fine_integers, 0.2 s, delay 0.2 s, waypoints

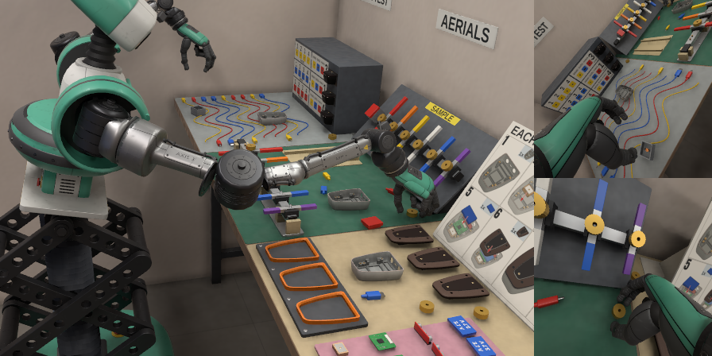R 769 -296 20, 8 20 -98, 92 -40 0, 35, tips 15 21 124, 24 71 125, 6 71 125, -10 40 66, -21 39 59. L 399 500 174, 0 1 -100, -90 43 0, 50, tips 15 -14 125, 24 -79 125, 7 -80 125, -10 -40 66, -21 -39 59. Base. Camera 64 -1384 670, 27 86 -42, 96 -28 4
76877,-29605,2044,-25223,-16446,-2688,3499,1521,2085,12417,2396,7071,12546,587,7098,12515,-982,4037,6647,-2123,3861,5935,39894,49970,17361,-16763,26538,91,5021,1507,-1430,12457,2357,-7927,12522,652,-7974,12539,-965,-4025,6576,-2147,-3888,5948,0,0,0

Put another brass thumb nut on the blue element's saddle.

76968,-29506,1660,-25202,-16599,-2596,2202,1526,2683,12419,2396,6263,12548,586,6297,12516,-983,4039,6664,-2078,3870,5869,39897,49995,17387,-16762,26538,89,4988,1512,-1376,12464,2449,-7882,12516,656,-7969,12543,-968,-4020,6569,-2128,-3886,5955,9,-42,-2
